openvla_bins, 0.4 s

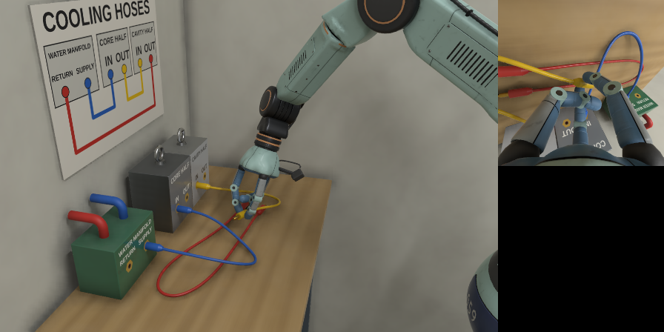R -8 100 997, -31 95 10, -64 -13 -76, 18, tips 0 23 116, 14 3 151, -12 4 149. Base. Camera 565, 0 -91 -41

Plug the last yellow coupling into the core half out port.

102 120 136 127 194 158 5 128 128 128 128 128 128 128 128 128 128 128 128
